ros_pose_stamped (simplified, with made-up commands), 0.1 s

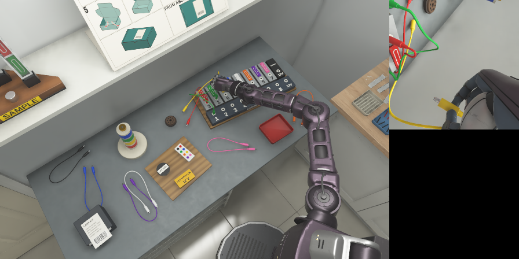R 569 -585 199, 54 -75 -38, 81 59 0, 0, tips 15 30 90, 15 48 92, 5 38 53, -9 36 47, -19 35 43. Base. Camera 337 133 1261, 19 -38 -91, -91 -41 -2
pose: {position: {x: 0.5694, y: -0.5855, z: 0.1988}, orientation: {x: 0.378, y: 0.738, z: -0.254, w: 0.498}}
gripper: {position: 0.0001}
thumb: {thumb_x: 0.0153, thumb_y: 0.0302, thumb_z: 0.0901}
index: {index_x: 0.0154, index_y: 0.0475, index_z: 0.0917}
middle: {middle_x: 0.0053, middle_y: 0.0382, middle_z: 0.0529}
ring: {ring_x: -0.0089, ring_y: 0.0359, ring_z: 0.0470}
little: {little_x: -0.0186, little_y: 0.0350, little_z: 0.0426}
base: {forward: 0.0000, left: 0.0000, turn_left: 0.000}

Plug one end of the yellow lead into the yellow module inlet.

pose: {position: {x: 0.5516, y: -0.6033, z: 0.1745}, orientation: {x: 0.377, y: 0.739, z: -0.255, w: 0.497}}
gripper: {position: 0.0000}
thumb: {thumb_x: 0.0189, thumb_y: 0.0533, thumb_z: 0.0734}
index: {index_x: 0.0209, index_y: 0.0255, index_z: 0.0735}
middle: {middle_x: 0.0060, middle_y: 0.0374, middle_z: 0.0534}
ring: {ring_x: -0.0091, ring_y: 0.0361, ring_z: 0.0469}
little: {little_x: -0.0181, little_y: 0.0349, little_z: 0.0432}
base: {forward: 0.0000, left: -0.0003, turn_left: 0.000}
